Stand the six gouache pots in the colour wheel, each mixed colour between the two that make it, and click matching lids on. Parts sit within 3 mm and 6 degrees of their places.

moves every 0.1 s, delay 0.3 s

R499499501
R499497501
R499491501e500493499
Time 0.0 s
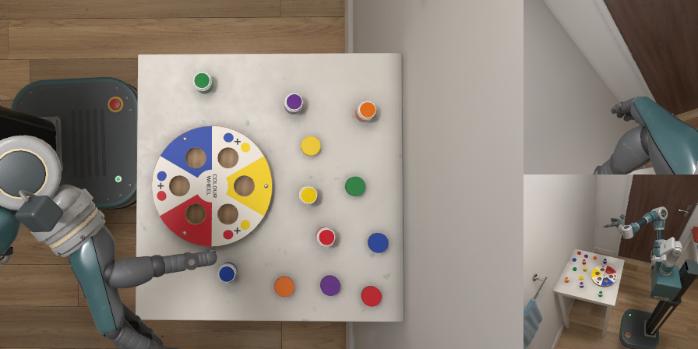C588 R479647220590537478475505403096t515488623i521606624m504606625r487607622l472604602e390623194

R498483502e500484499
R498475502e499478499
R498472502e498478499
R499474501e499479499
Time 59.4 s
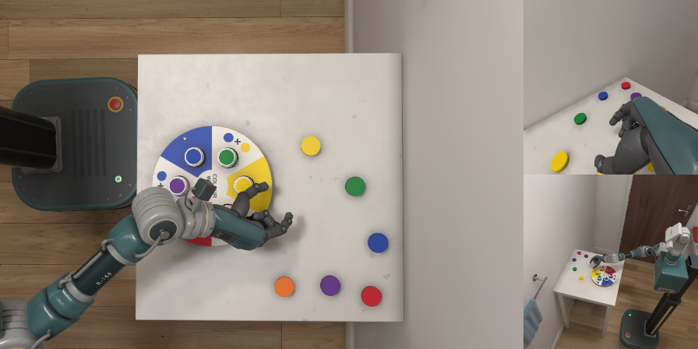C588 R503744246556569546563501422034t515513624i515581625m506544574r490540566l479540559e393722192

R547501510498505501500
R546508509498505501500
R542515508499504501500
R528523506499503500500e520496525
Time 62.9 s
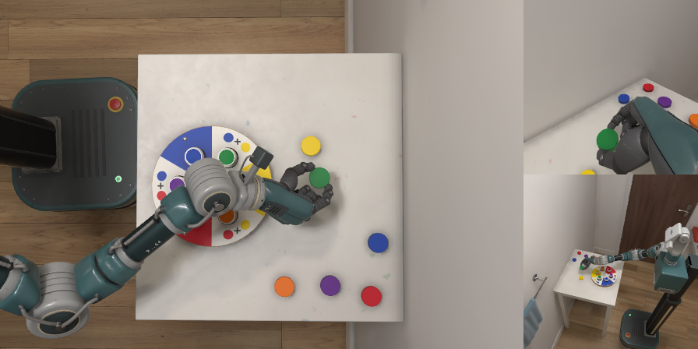C588 R517746257552572547565502424020t515522624i515570626m506544566r490541559l478541553e409724206

R448501512501489500500r500501498l500501499e470491475
R453502511500490500500i501488497e473491478
R461502510500491500500e478491482
R471503508500493500500
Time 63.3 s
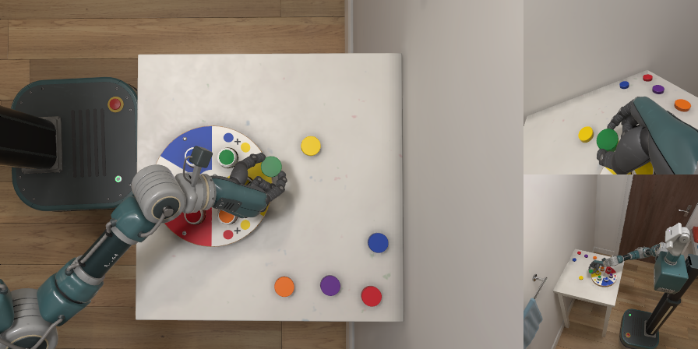C588 R493746263543571556578502437020t515522625i516569625m506545563r490542557l478541552e392722193

R482504505501496500500t501509498i501492498
R490503503500498500500t500506499i500495499m500499501r500500501l501499501
R496501501500499500500m500499502r500499502l501499502
Ri501494499m500499503r500499503
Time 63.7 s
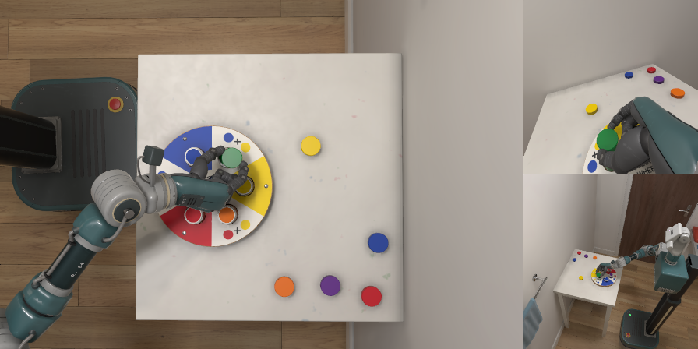C588 R480747266537571560584502445020t515522625i515569625m506545563r490543556l478542551e386720188

Rl500499502
hold
R500500501
R500502501498500500500
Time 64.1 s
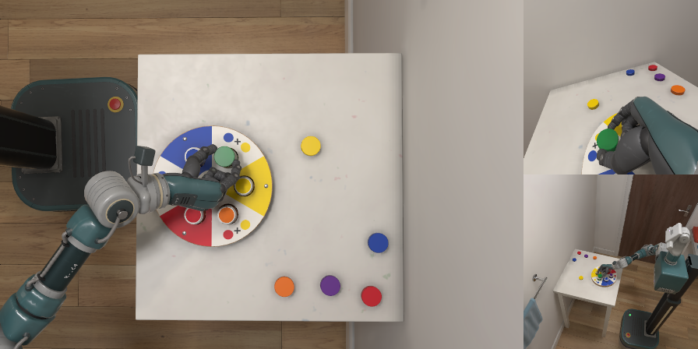C588 R477747266536571561585503447021t515522625i514570625m506544565r490542558l479541552e385720188

R501505502497500500500
R501506502
R500507501
R499506500
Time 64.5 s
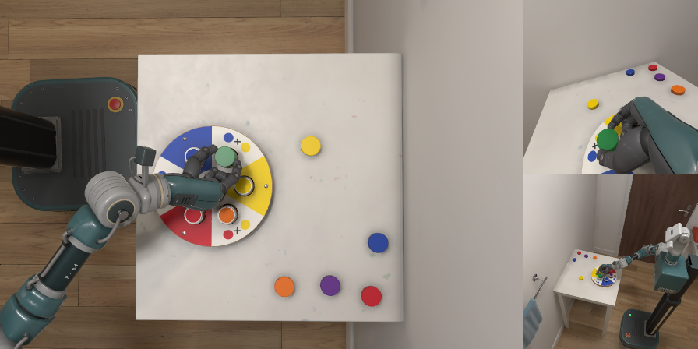C588 R477748266536571561585502447020t515522625i515570625m506544566r490542559l478540553e385720188

R499506500
hold
R499501501
Rt500507499m500500501
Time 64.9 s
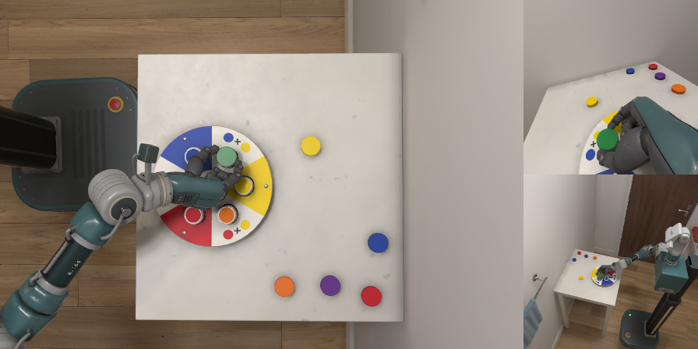C588 R478751266536572559585501447020t515522625i515570625m506544566r490542559l478540553e384721189

Rt500506499
Rt500507499
Rt500503499i500497499
R499499501t499500500i500499500m500500499
Rt500499500i500501500
Rt500498500i500502500
R500498501t500498500i500502500
R500497501t500497500i500503500
R501493501t500492500i500508500m500500503r500500502l500500502
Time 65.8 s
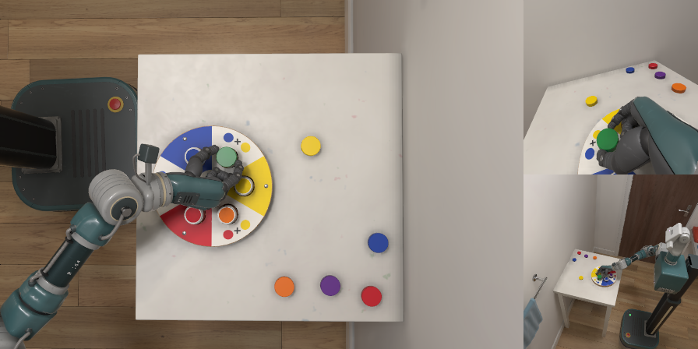C588 R478751266536572559585501447022t515520625i515571626m506544566r490542559l478540553e384721189

R502487501499501500500t500494500m500500506r500499505l501498503
R511483503499504500500l501498503
R524484506498508501500m500500505r500499504l501499503e526507517
R536488508498511502500
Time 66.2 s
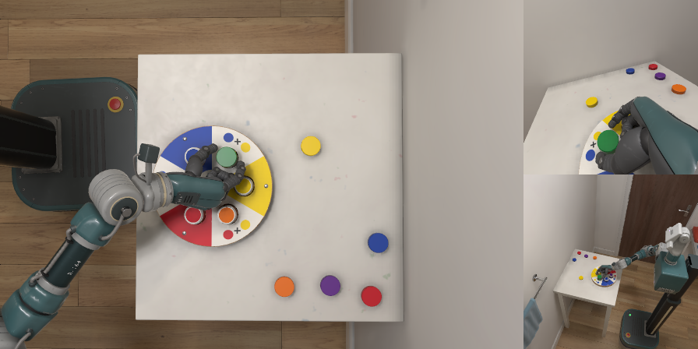C588 R478750266536572559585501447030t515515625i515577625m506544567r490542560l478540554e385721189

R543492509497514503500r500500502l500500502
R545497509497515503500m500500501
R546500510497515502500l500500501e539508543
R545505509497515502500e536504541
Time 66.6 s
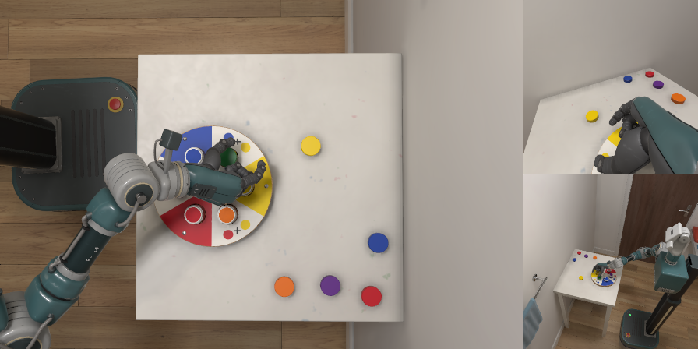C588 R489744268541574553578502437034t515513624i515580625m506544573r490540565l479539558e394724195

R544512508497515502500e533501541
R535520507498512501500l500500501
R522525505498508501500
R510525502499504500500
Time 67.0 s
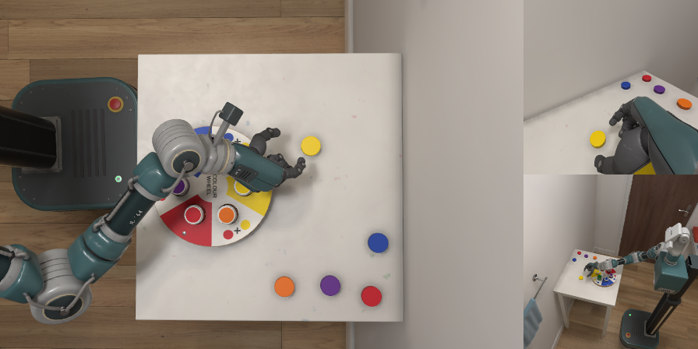C588 R508746271548578541563502423034t515513624i515580625m506544574r490541566l479539559e409727212

R503518501
R499511501
hold
R499501501
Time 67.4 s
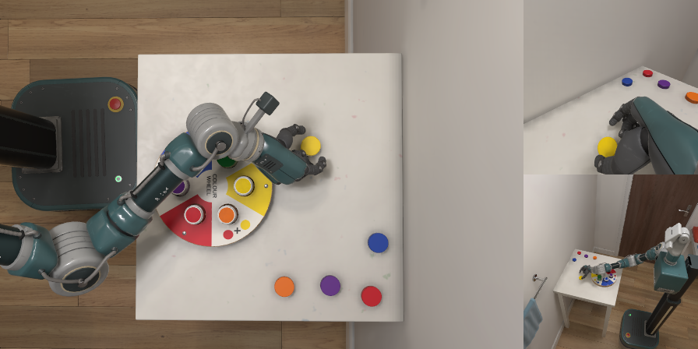C588 R517755272550579534555501417034t515513624i515580625m506544574r490541566l479539560e415728224

hold
hold
R499505500t500503500i500497500
R499510500t500505500i500495500
R499513500i500495500
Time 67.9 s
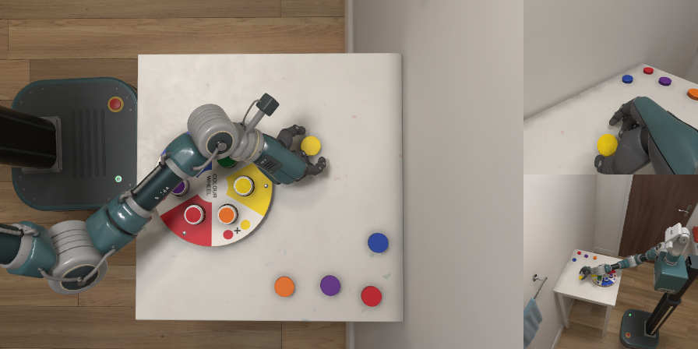C588 R517757272551579534555501417034t515513624i515580625m506544574r490541566l479539560e415729224

R499509501t500505500i500495500
R499506501t500504500i500495500
Rt500504500i500495500
Rt500504500i500495500
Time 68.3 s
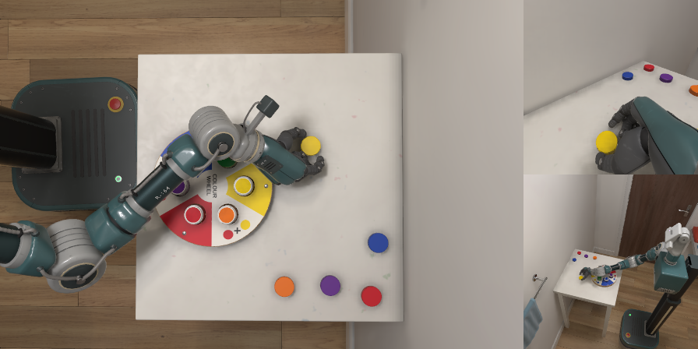C588 R517761272551579534555501417028t515517625i515576625m506544574r490541566l479539560e414730225

Rt500505500i500495500
Rt499500500i500497500
Rt499504499i500495499l500500499
Rt500508498i501491498m500500497r500500498l501501498
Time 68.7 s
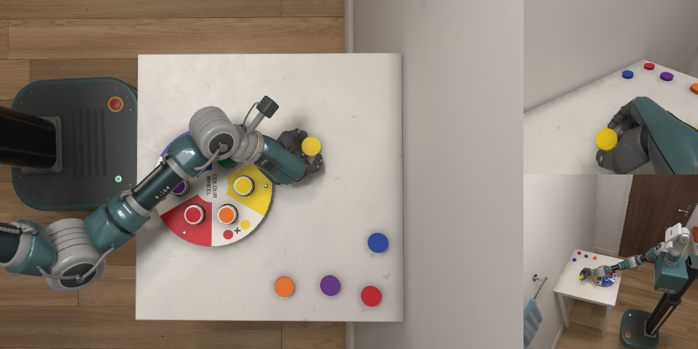C588 R517762272551579534555501417022t516520625i515571626m506544574r490541566l479539560e413730225

R499498501t500513497i501488497r500500497l501500497
R499493501m500500497l501501497
R498484500t500510498i501490498m500500497r500500497e504495494
R495473498t500506499i501493499m500500497r500500497l500500498
R488468493500498500500t500505499i500495499m500500497l500500498
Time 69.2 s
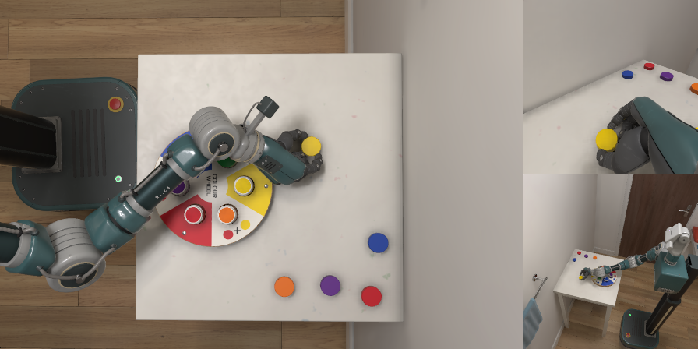C588 R517762272551579534555501417020t516521624i515570625m507544572r490541564l479539558e413730225

R477469487500496500500m500500497r500501497
R467476480500494500500i501494499l500501499
R461485477500493499500t500508499i501492498l500501499e473495458
R458493476499492499500t501509499i502491498m500501498r499501498l500501499e468493455
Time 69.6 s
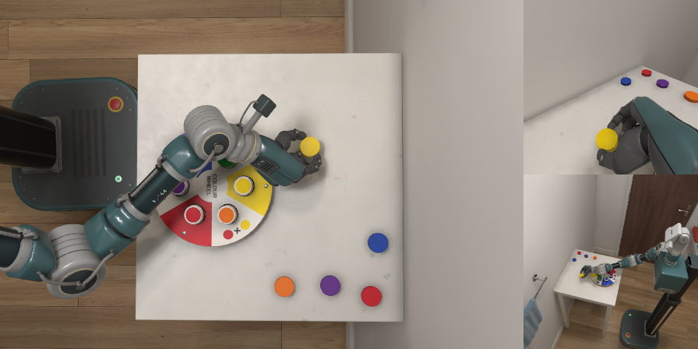C588 R515753271550579535556501417020t515521624i515570626m507544568r490541561l479539555e414728222

R457498476499492499500t501510499i501490498m500501498l500501498e465490455
R461500478500493499500t501512498i501490498m500501497r499501498e465488460
R466502481500494500500t501513498i501489498r500501498l500501498e469486466
R475503486500496500500t500509498i501492498e476487475
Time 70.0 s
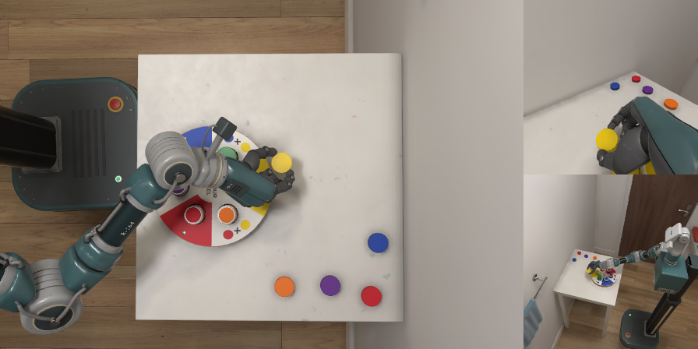C588 R501746262548579539563500422021t515521624i515569625m507544566r490542559l479540554e404727206

R484504491500497500500t500505499i501494499m500500501r500501500
R492503496m500499502r500499502l501499501
Ri501494499l501499502
R498500501m500499502r500499502
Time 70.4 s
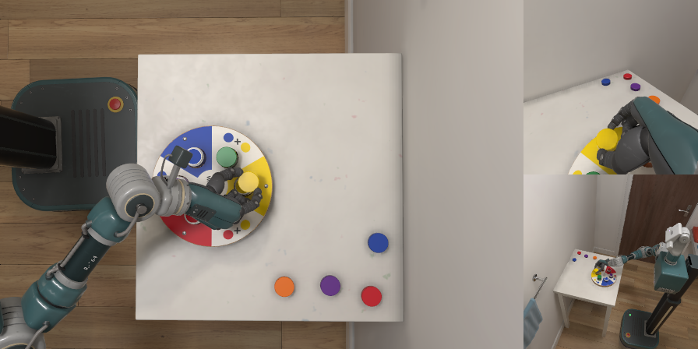C588 R487747254545579543569499428020t515522624i515570625m507545563r490543556l478542551e391722192

hold
hold
R500502501499500501500
R501505501
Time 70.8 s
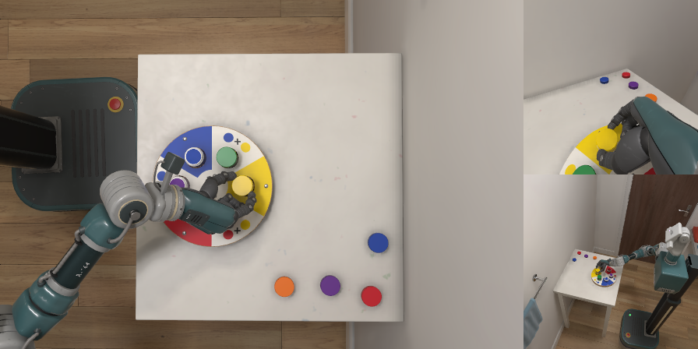C588 R485747253544578543570499429021t515521624i515570625m507544566r490542558l479541553e389721190

R500507501499499501500
R499507500
R499506500
R499505500
R499503501
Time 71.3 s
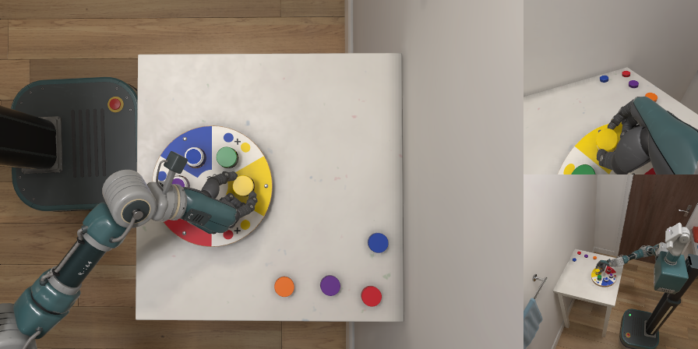C588 R485749253543579543571500429021t515521624i515570625m507544566r490542559l479541553e389721191

hold
Rt500506499m500500501l500500501
Rt500508499i501493499m500501500
Ri501491498m500501499r500500499l500500499
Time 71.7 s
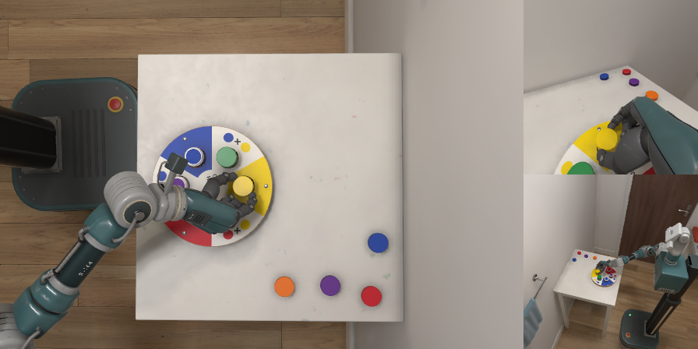C588 R485751253543579543571500429021t516521624i515570625m507544566r490542559l479541553e389722191

Rt500504499i500496499m500500499l500500499
R500499501t500499500i499500500m500499500r500500499
Rt500499500i500501500r500500501
Rt500498500i500502500r500500501l500500501
R499499501t500498500i501503500
R499497501t500497500i500503500
R500493500500501500500t500493500i500509500m500500503r500500502l501500502
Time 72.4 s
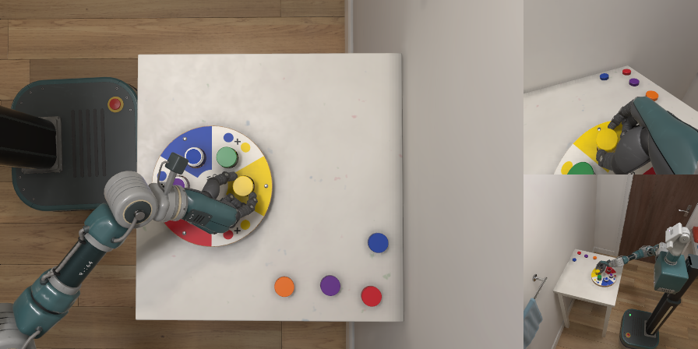C588 R485751253543579543571500429023t516520624i515571625m507544566r490542559l478541553e389722191

R501487500t500495500m500500505r500498503l500500502
R508482497500502500500t499496500m500500506r500498504l500500503
R520480492500503500500m500500505r500498503
R533483487500506500500r500500502e523496505
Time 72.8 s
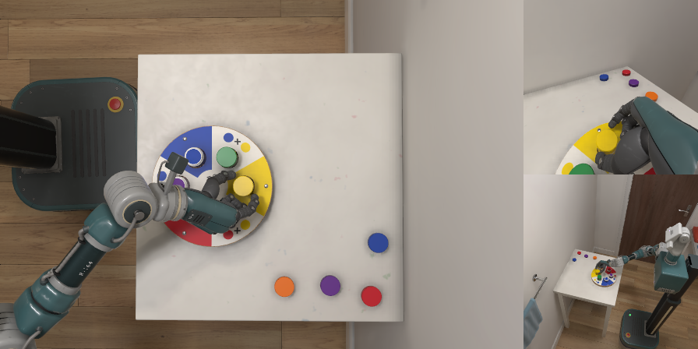C588 R485750253543580542570500429030t516515624i515577625m507544568r490542560l478541554e389722191

R541489484500507500500r500500502l500500501e526497509
R544494483500508500500r500500502l500500501e527498512
R545497482500508500500r500500502e526498514
R545498481500508500500m500500501l501498502e526498516
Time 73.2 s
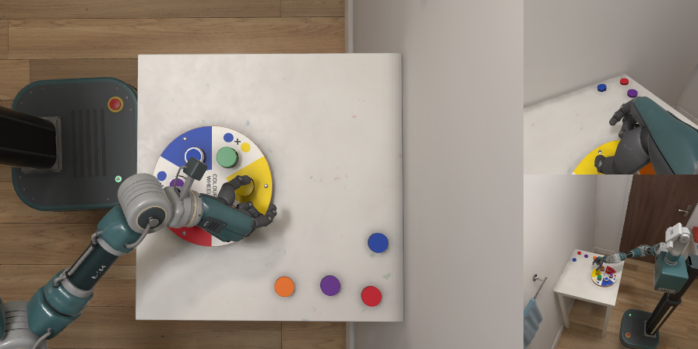C588 R495743249545580540566500425034t515513624i515581625m507543573r490540564l478541557e395720192

R545499481500508499500e527497517
R545499482500509499500l501499501e528496518
R545499482500509499500
R545500482500508500500
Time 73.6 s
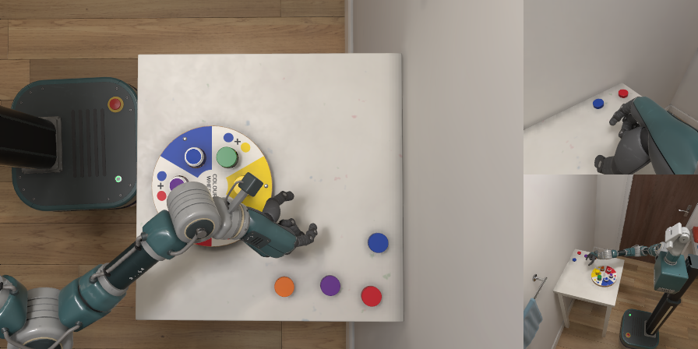C588 R514742241549580536558501418034t515513624i515581625m507543574r490540566l478540559e406720198

R545503482500508500500
R543509482500508499500
R540517483500508499500
R531524487500506499500
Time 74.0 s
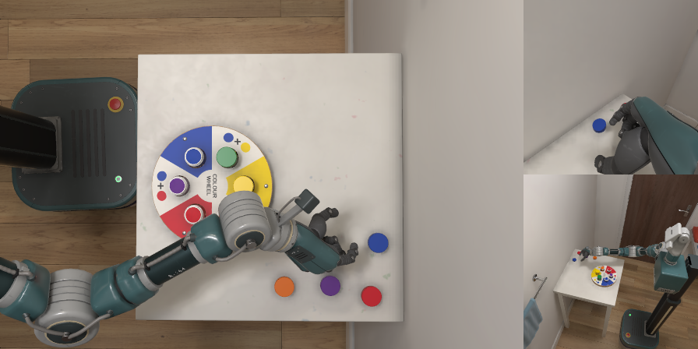C588 R532743233553580530548501412035t515513624i515581625m507543574r490540566l479539559e418717206

R519528493500504500500e516493520
R508526497
R501519499499501499500
R499510500
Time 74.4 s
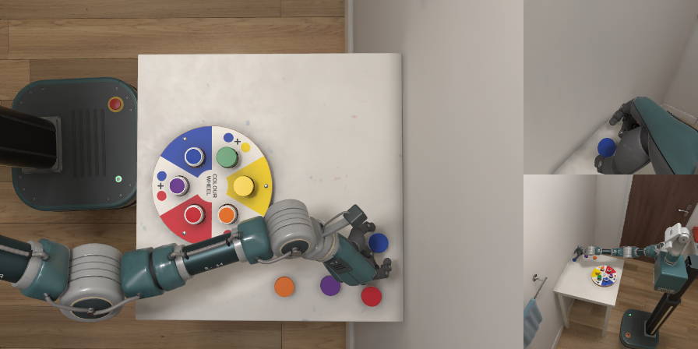C588 R548751227555579526540502408034t515513624i515581625m507543574r490540566l479539559e428714216

hold
hold
R499499501
hold
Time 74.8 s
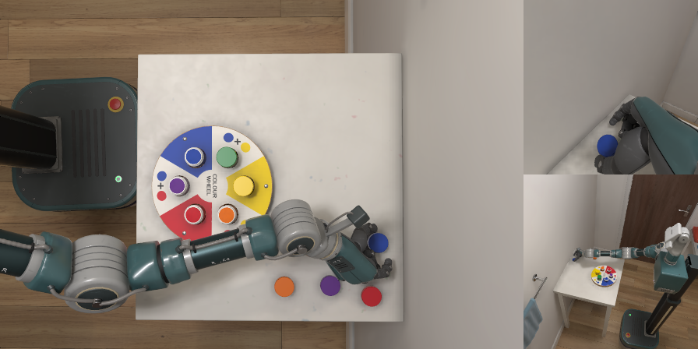C588 R549758226556579525539501408034t515513624i515581625m507543574r490540566l479539559e430714220

R499500501t500503500i500497500
R498504501t500505500i500495500
R497509502i500495500
R497512502t500504500i500495500
R498510502t500504500i500495500
R499505501t500504500i500495500
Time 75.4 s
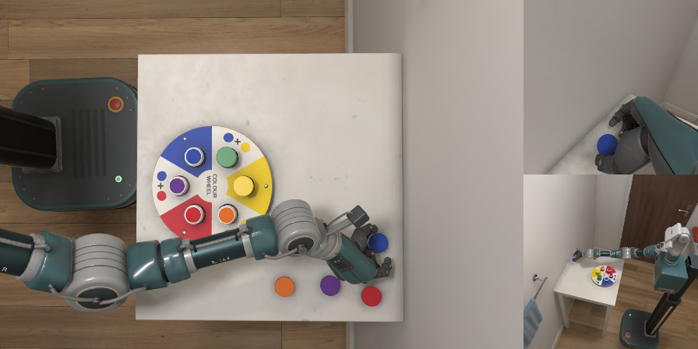C588 R549759226556579525539501408030t515516624i515577625m507543574r490540566l479539559e430714220

Rt500504500i500495500
Rt500504500i500495500
R499500501t500505500i500495500
Rt500504499m500500499
